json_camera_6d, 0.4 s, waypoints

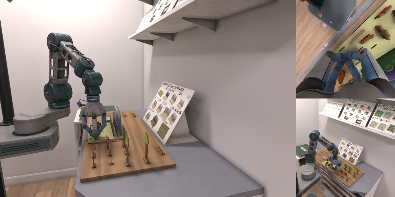R -258 169 903, -1 98 18, 96 -4 28, 0, tips 0 -8 157, 16 0 157, 0 10 157, -17 0 157. Base. Camera 410, 1 -98 -20
{"arm": {"position": [-0.258, 0.169, 0.903], "rotation": [-0.280, -0.178, 0.943, 0.960, -0.045, 0.277], "gripper": 0.000, "thumb": [0.000, -0.008, 0.157], "index": [0.016, 0.000, 0.157], "middle": [0.000, 0.010, 0.157], "ring": [-0.017, 0.000, 0.157]}, "base": [0.000, 0.000, 0.000]}

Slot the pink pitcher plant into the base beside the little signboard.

{"arm": {"position": [-0.258, 0.169, 0.902], "rotation": [-0.280, -0.177, 0.944, 0.960, -0.045, 0.276], "gripper": 0.003, "thumb": [0.000, -0.012, 0.157], "index": [0.019, 0.000, 0.157], "middle": [0.000, 0.013, 0.157], "ring": [-0.020, 0.000, 0.157]}, "base": [0.000, 0.000, 0.000]}
